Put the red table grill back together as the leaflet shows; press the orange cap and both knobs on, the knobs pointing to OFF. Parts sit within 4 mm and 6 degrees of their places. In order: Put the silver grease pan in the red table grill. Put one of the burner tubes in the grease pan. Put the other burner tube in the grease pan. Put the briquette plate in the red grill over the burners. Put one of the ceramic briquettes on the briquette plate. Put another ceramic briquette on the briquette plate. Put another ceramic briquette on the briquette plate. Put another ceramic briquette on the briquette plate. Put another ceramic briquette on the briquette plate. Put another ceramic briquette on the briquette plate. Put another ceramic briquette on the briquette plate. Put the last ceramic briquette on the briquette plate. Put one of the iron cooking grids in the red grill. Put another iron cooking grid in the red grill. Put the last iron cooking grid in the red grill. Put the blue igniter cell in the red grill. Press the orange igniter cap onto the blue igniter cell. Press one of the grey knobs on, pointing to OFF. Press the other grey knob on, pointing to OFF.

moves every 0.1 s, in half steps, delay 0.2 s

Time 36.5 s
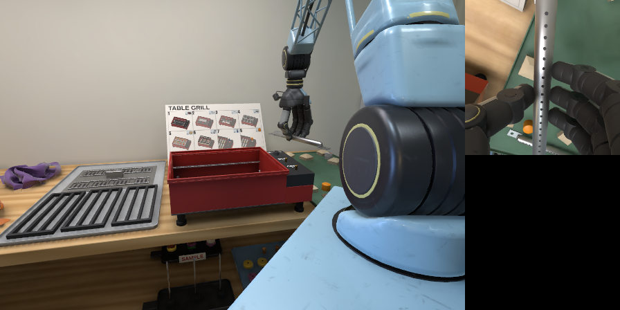C517 R555549483506600506578492562014t500480675i530517678m500517678r470518677e554413382

R426490449503464497500e485478454
R426496449503464497500
R428498448503464497500
R426498449504464498500
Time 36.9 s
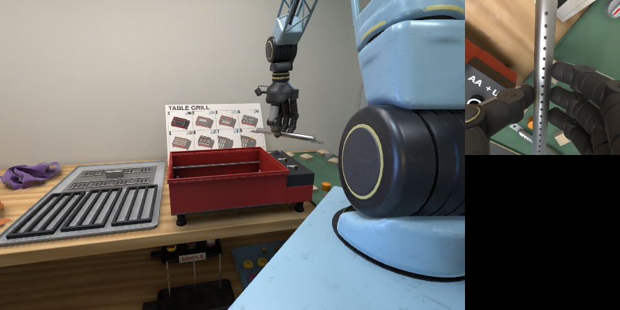C517 R540545472507599510558487580014t500480675i530517678m500517678r470518677e551408371

R426498449504464498500
R428500448506464498500
R426500449506464499500
R428500448504462500500
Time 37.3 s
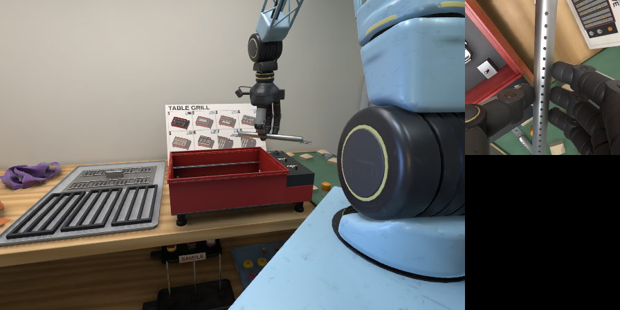C517 R527545463506599515538484591014t500480675i530517678m500517678r470518677e548406365

R428500448504462500500
R426500449504464500500
R426500449504464500500
R428502448504464500500
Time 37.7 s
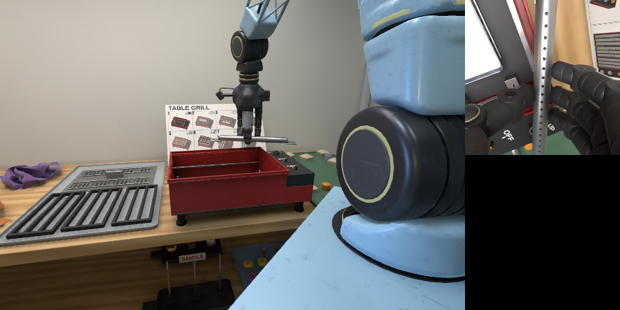C517 R509545451501598521508479597014t500480675i530517678m500517678r470518677e546403355

R428504450505470502500
R430508450503476501500
R445512463501486502500
R463514475
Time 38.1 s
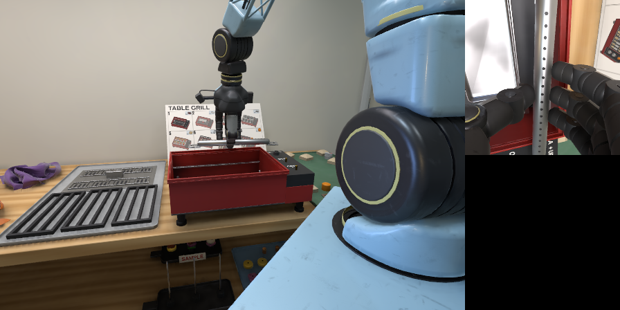C517 R493546440496597524485475596014t500480675i530517678m500517678r470518677e543402351

R482510488
R494506496500500500500
hold
hold
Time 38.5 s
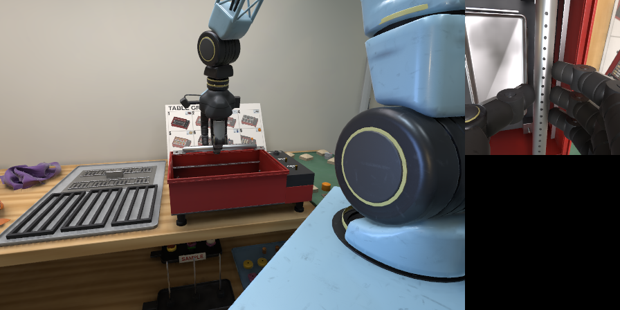C517 R487549436494597524481475595014t500480675i530517678m500517678r470518677e542402351

hold
R499510498
R499524498e498504520
R499544498502500499500e491510534
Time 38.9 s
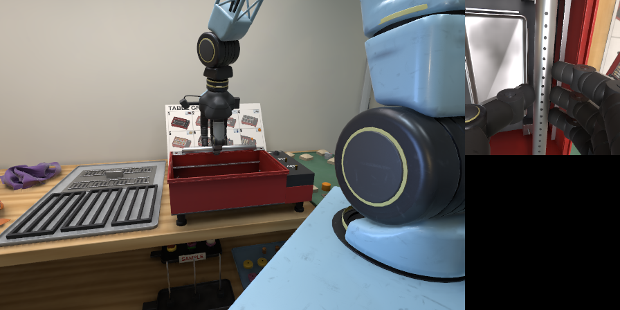C517 R487550435494597524481475595014t500480675i530517678m500517678r470518677e541402352

R500556500
R500562500
R500554500
R502540499
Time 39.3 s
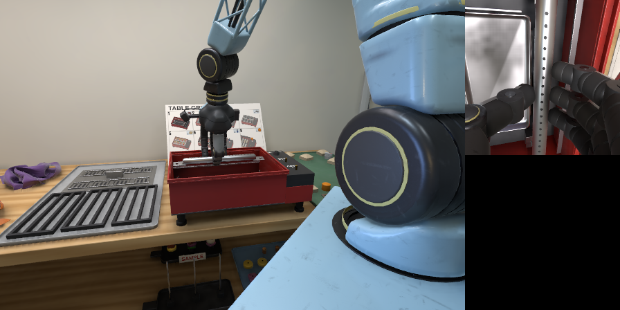C517 R486561435495597525481474595014t500480675i530517678m500517678r470518677e538405361

R501526497
R500520500
R500518500t500512496i500493498m500492497r500493498
R500514500500502500500t500504499i500498499m500497499r500498499
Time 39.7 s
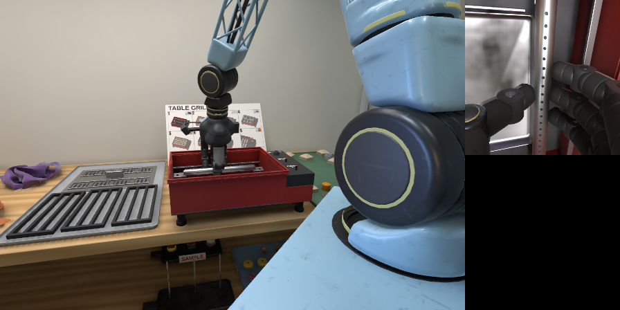C517 R486568435495597525481474595014t500480675i530517678m500517678r470518677e534407365

R500508500t500499500i500501500m500501500r500501500
hold
Rt500499500i500501500m500501500r500501500
hold
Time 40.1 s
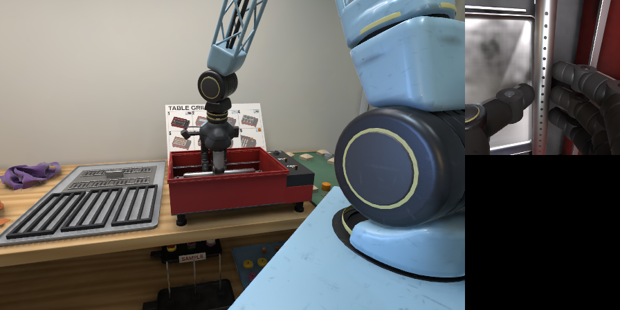C517 R486570435495597525481474595017t500479675i530519678m500519678r470519678e533408367

Rt500497500i500503500m500503500r500503500
hold
Ri500503500m500503500
R500498500t500498500i500502500m500503500r500502500
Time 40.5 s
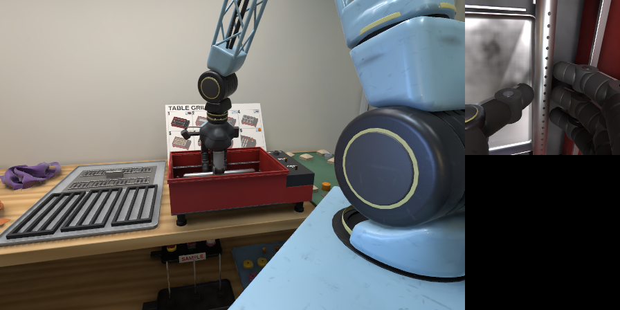C517 R486570435495597525481474595021t500477675i530521678m500521678r470522678e533408367

R500488500i500502500
R502474499i500500501m500499500
R504452500t500500501i500499500m500499500r500499500
R511430500i500499500
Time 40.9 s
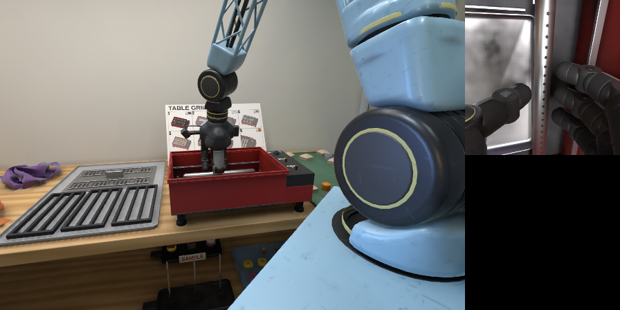C517 R487568435495597525481474595025t500475675i530523678m500524678r470523678e534407365

R528414499496500500500
R548412499
R570428500493502499500
R588450501493502499500
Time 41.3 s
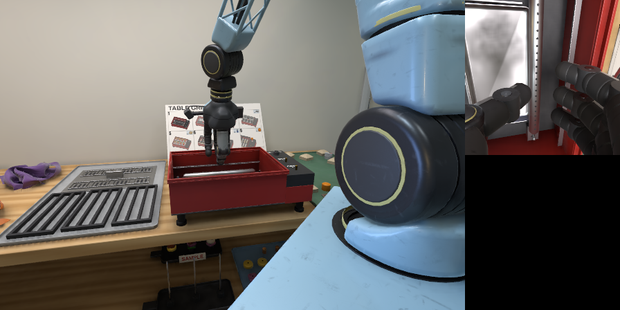C517 R492551435495597524482476595024t500475676i530522678m500523678r470522678e544402352

R602474504493502499500
R611492504492502497500
R612506502492502497500
R614516501492502497500
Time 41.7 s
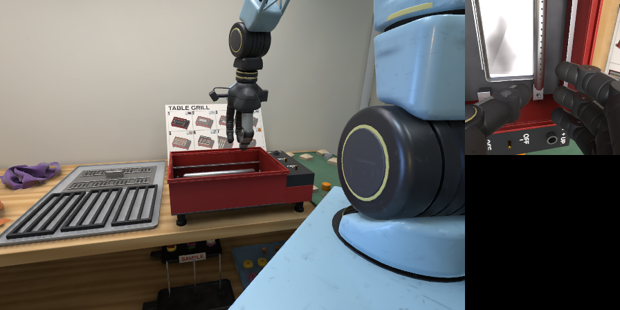C517 R513544436496598519483480597024t500475676i530522678m500523678r470522678e549399342

R614518501493502499500
R613520504493504499500
R615520503494504496500
R614518501494502496500
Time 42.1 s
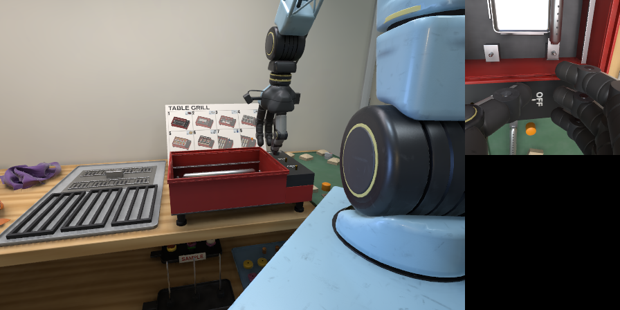C517 R537548436496599514484486598024t500475676i530522678m500523678r470522678e553399343

R612518502494502496500
R612518502494502496500
R612520502492502497500e535508531
R614518501493502499500
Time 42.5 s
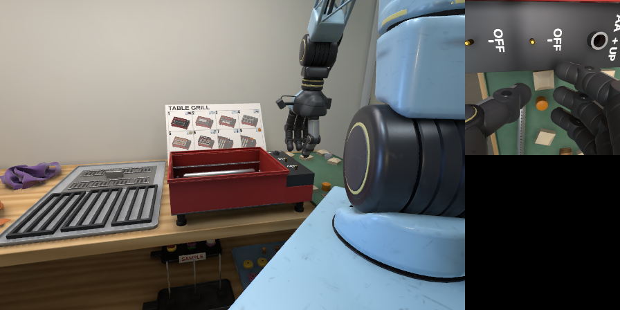C517 R561552436498600509485490598024t500475676i530522678m500523678r470522678e558400348

R618520501495502498500
R616522502494502496500
R610524503492502497500
R608526503492502497500
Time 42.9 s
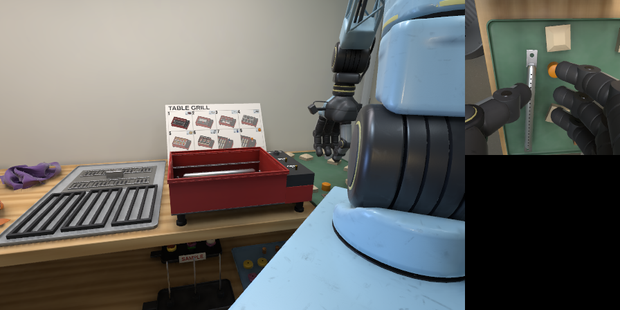C517 R585556436499600505486495599024t500475676i530522678m500523678r470522678e566403355

R602536504495502498500
R588542501
R561542500499502498500
R535534500
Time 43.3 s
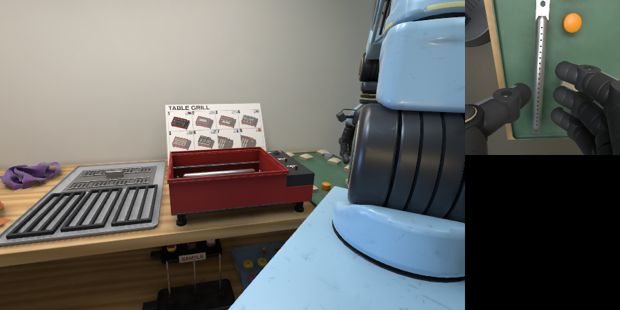C517 R606563437499600500488500599024t500475676i530522678m500523678r470522678e576408365

R513522499
R504512500
hold
hold
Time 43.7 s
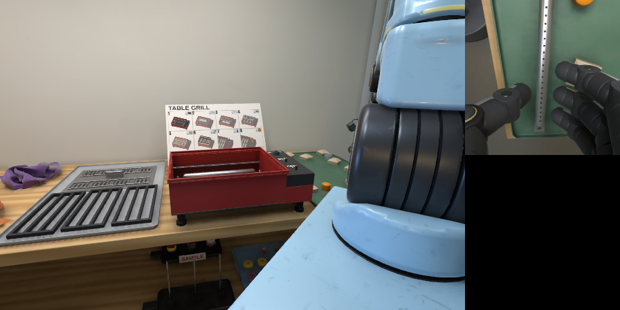C517 R611569437499600500488500599024t500475676i530522678m500523678r470522678e580410369

hold
R499510498
R498522501
R498540501
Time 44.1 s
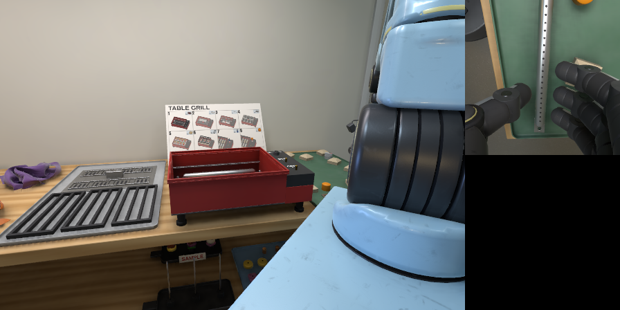C517 R611569437500600500488499599024t500475676i530522678m500523678r470522678e580410369

R498550501499500498500e521520534
R500556500e525524537
R500552500e520524535
R500540500e514518527
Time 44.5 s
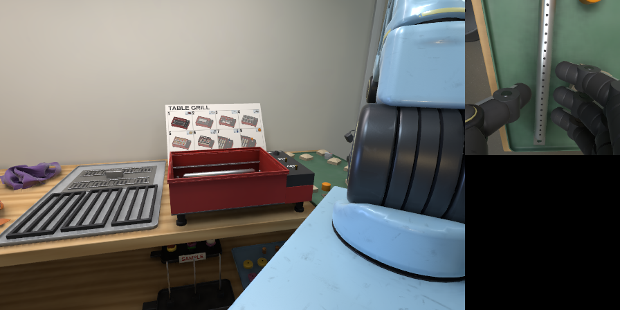C517 R611579437500600500488500599024t500475676i530522678m500523678r470522678e584414377

R500524500t500503500i500498500m500498500r500499500e508512518
R500514500t500506500i500494500m500495500r500496500
R499508498m500495500
Rt500505500i500495500m500495500r500496500
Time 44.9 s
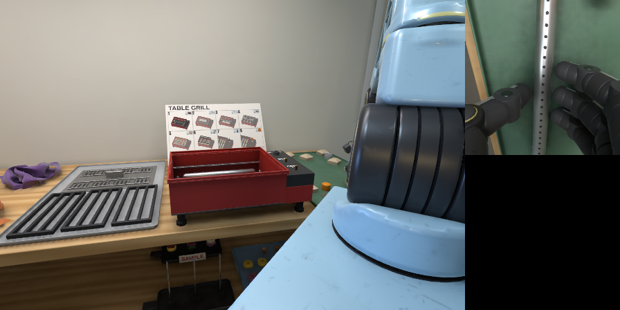C517 R611586437500600500488500599020t500477676i530520678m500521678r470521678e586417381

Rt500504499i500498499m500498499r500499500
Rt500511496i500494498m500495498r500496499
Rt500517492i500491496m500492496r500492497
Rt500519491i500490496m500490496r500491496
Rt500519492i500489496r500490497
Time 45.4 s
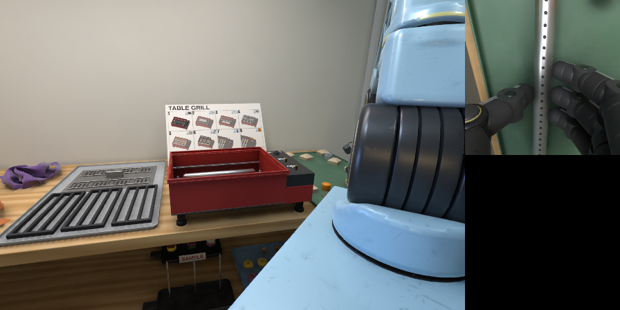C517 R611586437500600500488500599015t500480676i530518678m500518678r470519678e586418381

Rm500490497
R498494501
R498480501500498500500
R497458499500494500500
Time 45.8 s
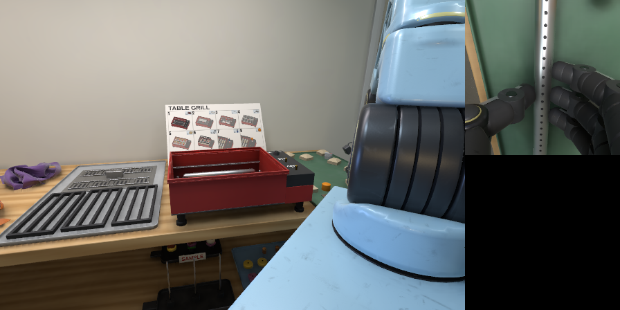C517 R611586437500600500488500599014t500481675i530517678m500518678r470518678e586417381

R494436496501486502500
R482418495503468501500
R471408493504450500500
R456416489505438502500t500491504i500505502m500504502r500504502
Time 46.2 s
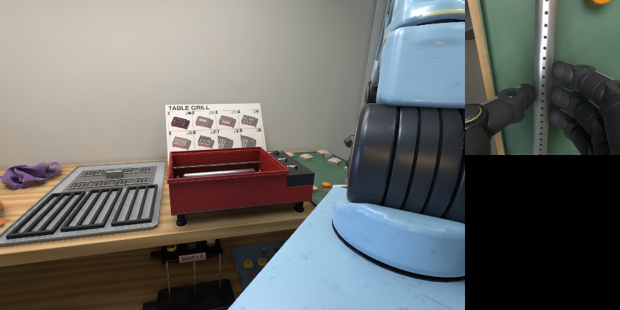C517 R610576437500600501481499598004t500487673i530513677m500514677r470515677e582411371

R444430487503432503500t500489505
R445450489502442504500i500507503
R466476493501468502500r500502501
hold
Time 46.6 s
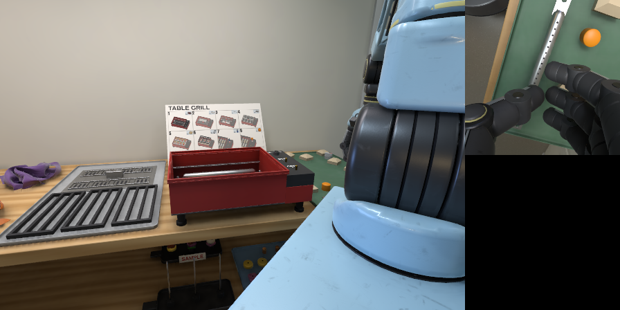C517 R600559434498600504440496580006t500486674i530514677m500515678r470515678e575404356

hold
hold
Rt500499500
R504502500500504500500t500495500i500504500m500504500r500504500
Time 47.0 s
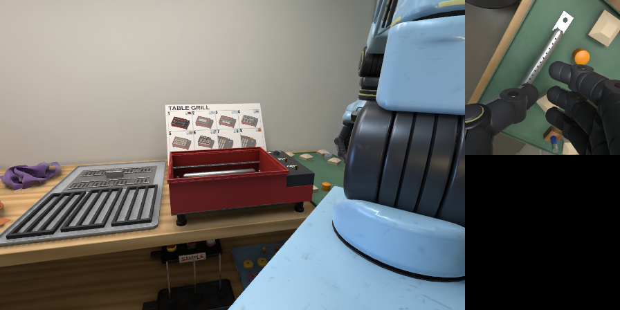C517 R597558434497600504433495574009t500483675i530515678m500515678r470516678e575404355

R509506500499510498500t500492500i500508500m500508500r500507500
R512514502497524499500t500491500i500509500m500509500r500509500
R514522503497536499500r500506500
R512532503497546499500
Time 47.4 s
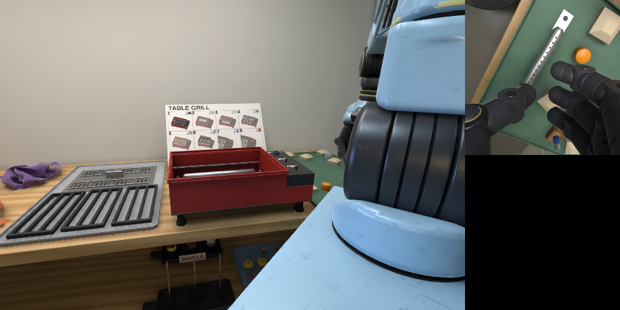C517 R598558434498600504436496576016t500479676i530519678m500519678r470519678e575404356

R507536501495548498500
R503532501495542498500
R501526502497532499500
R499518498500520500500
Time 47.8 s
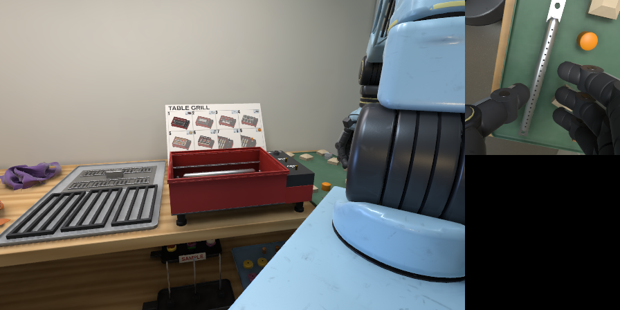C517 R601565434500600501466499594029t500473676i530525678m500525678r470525678e576407364

R499512498
R500506500
hold
hold
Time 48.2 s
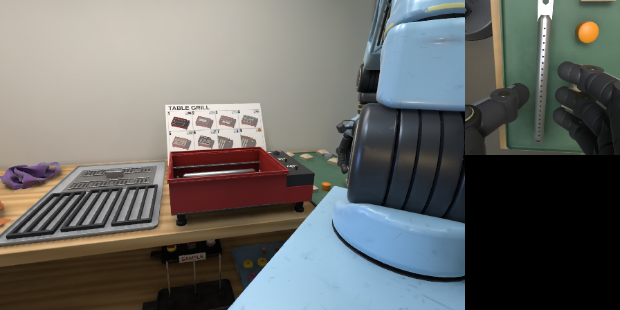C517 R601569434500600500477500597029t500473676i530525678m500525678r470525678e577408366

hold
R504510500
R509522500
R512540502
R512552502
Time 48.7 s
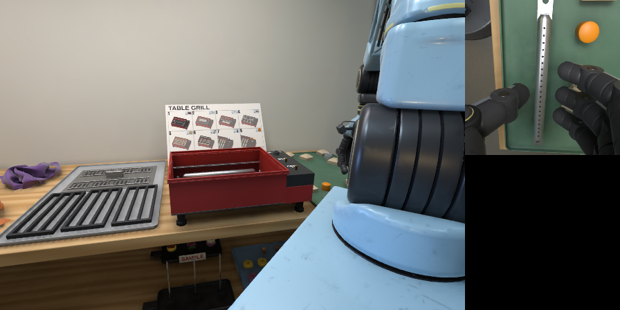C517 R601569434500600500477500597029t500473676i530525678m500525678r470525678e577409367

R509556500
R505552502
R502540499
R500526500499500498500t500501500i500498500m500499500r500498500
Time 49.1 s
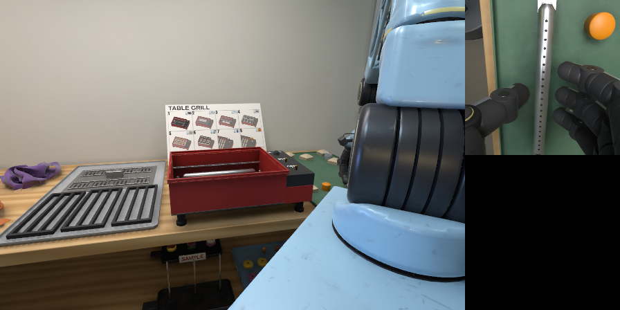C517 R603581435499600500477500597029t500473676i530525678m500525678r470525678e583414377

R500514500t500504500i500495500m500495500r500495500
R500508500r500495500
Rt500504500i500495500m500495500r500495500
R499504498t500504500i500495500m500495500r500495500
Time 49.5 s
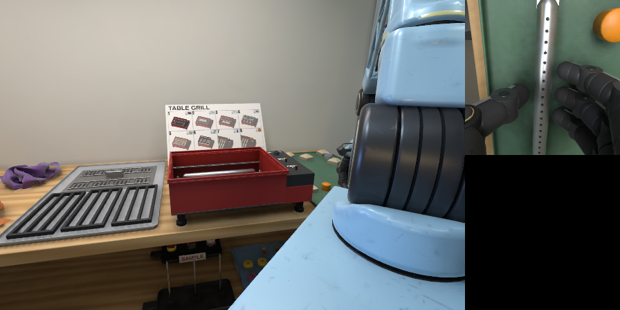C517 R603586435500600500477500597025t500475676i530522678m500523678r470522678e583416380

Rt500504500i500495500m500495500
Rt500504500r500497500
Rt500503499i500499499m500499499r500498499
Rt500510496i500496498m500496498r500495498
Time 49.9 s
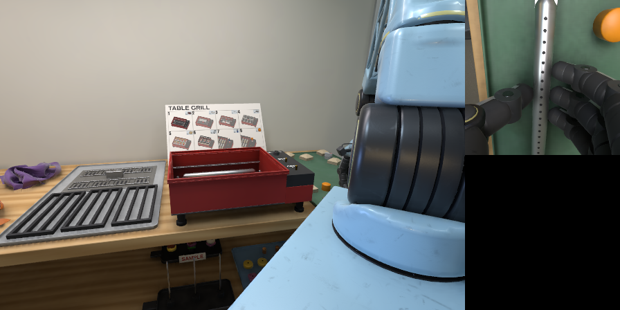C517 R604586435500600500477500597017t500478676i530518678m500518678r470518678e583416380

Rt500517493i500492497m500492497r500491496
Rt500518493i500491497m500491497r500491497
R500502500m500491497r500490497
R500494500
R497480499
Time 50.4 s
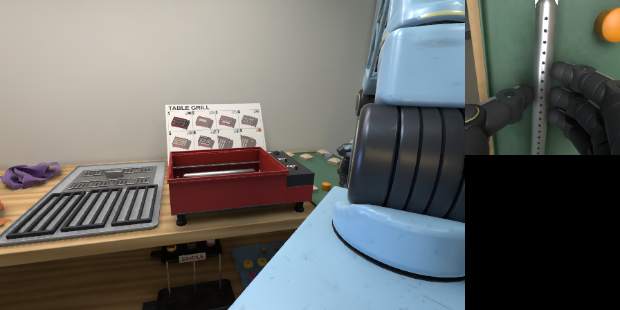C517 R604586435500600500477501597014t500480675i530517677m500517678r470517678e583416380

R495456498502492499500i500491497
R492434497503482501500
R483416496503464501500
R473412494503444503500
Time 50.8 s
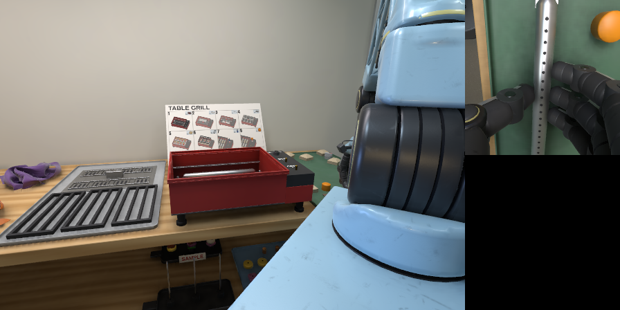C517 R603580435500600500473500596014t500480675i530517677m500517678r470517678e581412373

R458418490503432503500
R449428487503430503500
R438442488504430505500
R428452485502430506500
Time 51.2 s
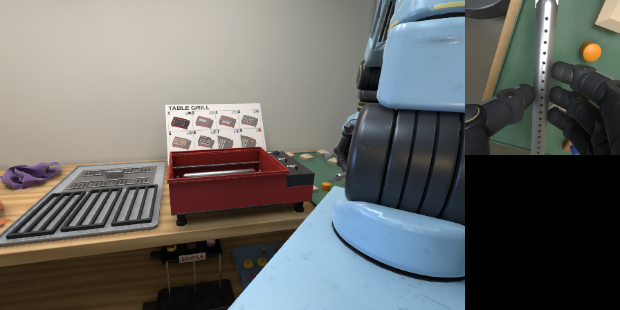C517 R596563433498600503437497578014t500480675i530517678m500517678r470517678e575404357

R423462483502430506500
R419470483502428506500
R416480482501428508500e484492474
R417484484499430507500
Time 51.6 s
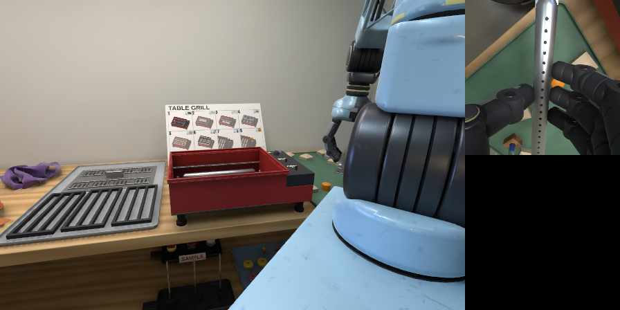C517 R581553430493600503407493536014t500480675i530517678m500517678r470517678e568401347

R417488484499430507500
R414488483499430507500
R413488481497430508500
R414488483497430508500
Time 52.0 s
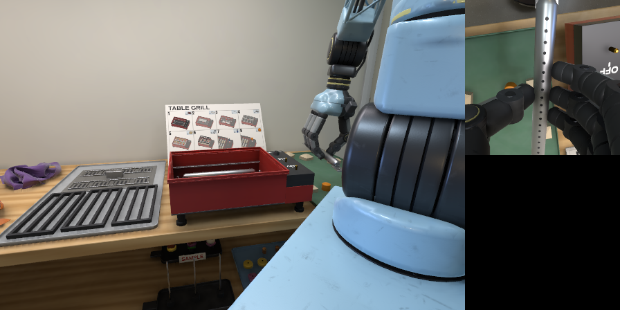C517 R563550426489599498402488485014t500480675i530517678m500517678r470517678e564400344

R415488485497430508500
R414488483496430506500
R412488483493430505500
R413488485493430505500
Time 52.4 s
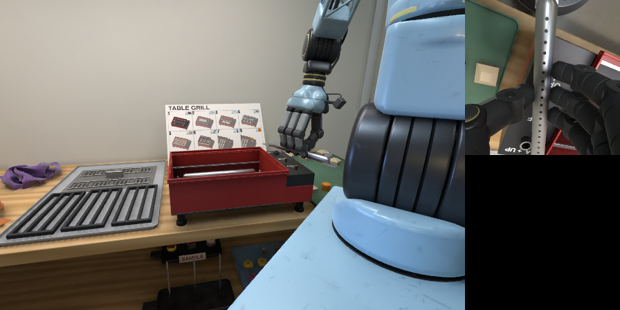C517 R545547422487599490423484439014t500480675i530517678m500517678r470517678e562400344

R413488485493430505500e506508528
R414490483495430504500e506508534
R412492483494430502500e505510541
R410496482494432502500
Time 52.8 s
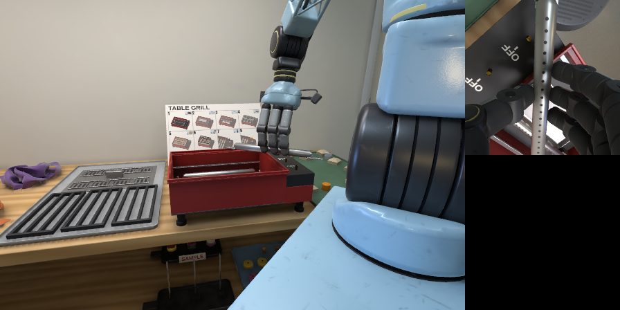C517 R529545419492598481458479412014t500480675i530517678m500517678r470517678e561401349

R410504482494440502500
R413512481494450501500
R433522486496470502500
R459528491499488503500
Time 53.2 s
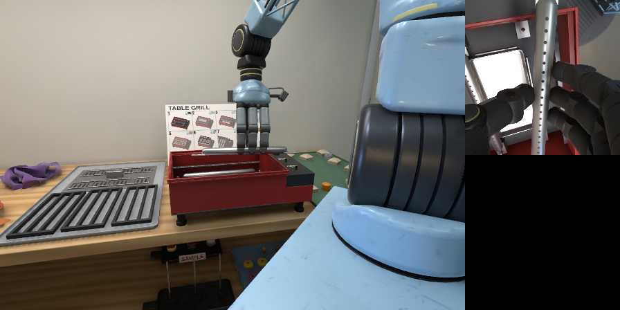C517 R508544414503597475510475404014t500480675i530517678m500517678r470517678e561405363

R485520496
R496510500
R500502500500500500500
R500500500
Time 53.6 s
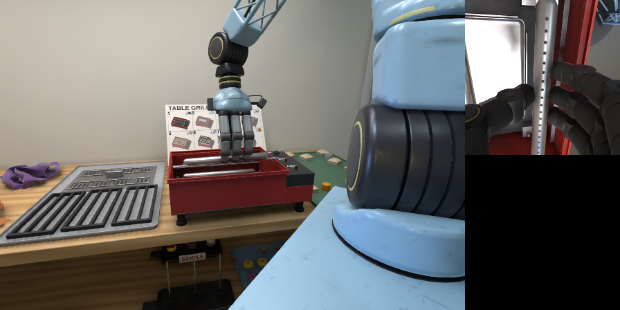C517 R500549412505597474519474405014t500480675i530517678m500517678r470517678e560407369

hold
hold
R500510500499500503500
R498522501
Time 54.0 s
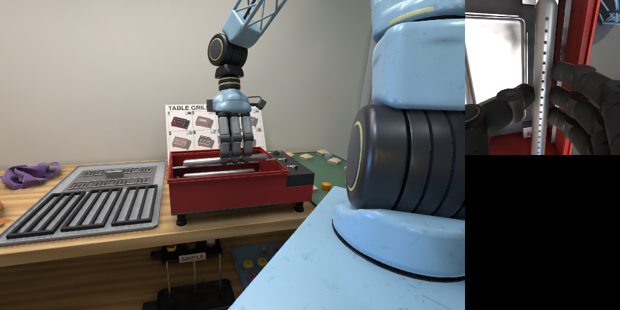C517 R500550412506596474519474405014t500480675i530517678m500517678r470517678e560407370

R498540501499500503500
R500554500
R502558499
R500552500
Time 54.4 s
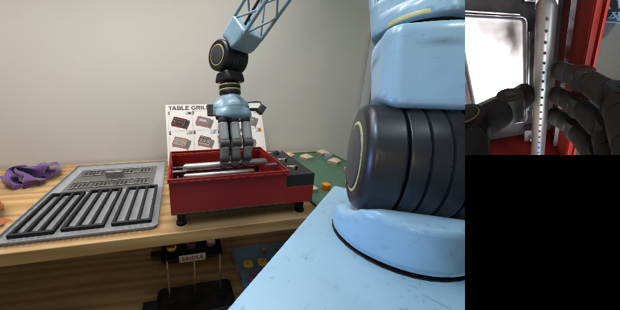C517 R500554413504596474520473406014t500480675i530517678m500517678r470517678e561409374

R498538501
R500526500t500516494r500489496
R502520499
R500518500t500512496i500493498m500493498r500492497
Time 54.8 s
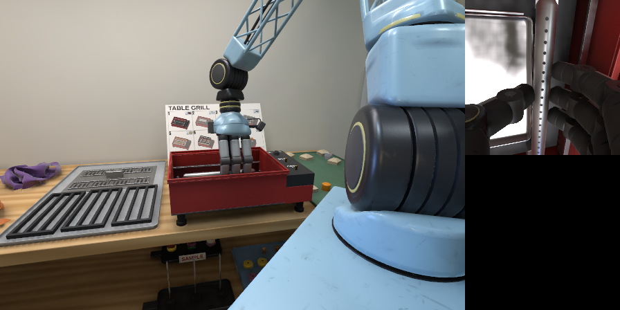C517 R500566413504596473520473406014t500480675i530517678m500517678r470517678e561415384

R500514500t500504498i500498499m500498499r500497499
R500508500t500500499i500501500m500501500r500501500
Rt500499500
Ri500501500m500501500r500501500
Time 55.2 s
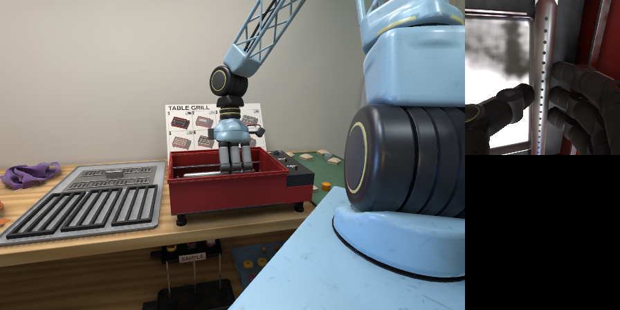C517 R500570412504596473520473406015t500479675i530518678m500518678r470517678e560416387

Rt500499500
Rt500497500i500503500m500503500r500503500
Rt500496500i500504500m500504500r500503500
Rt500498500m500503500
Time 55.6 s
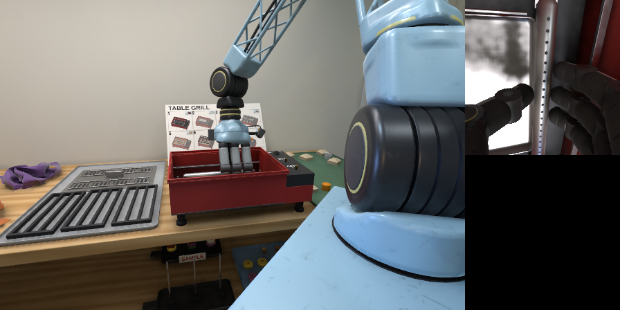C517 R500570412504596474520473406018t500478675i530520678m500519678r470519679e560416387

Rm500502500r500503500
R499490498t500499501i500501500
R497476499t500500501i500499500r500500499
R494454502i500499500
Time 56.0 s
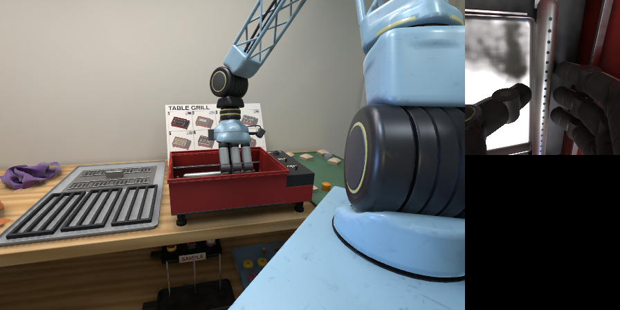C517 R500570412504596474520473406024t500475675i530523678m500523678r470523679e560416386

R486438508m500499500
R469430518503500501500
R448432527
R427444538503500501500
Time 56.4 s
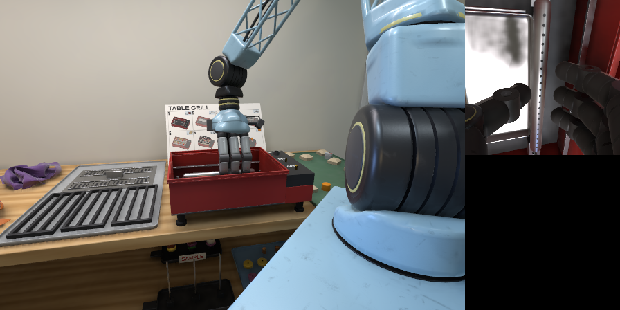C517 R498559414504597474520474406025t500475676i530522678m500523678r470522678e560411378

R413460546504500500500
R404476550504500500500
R400486550504500500500
R400494552505500502500
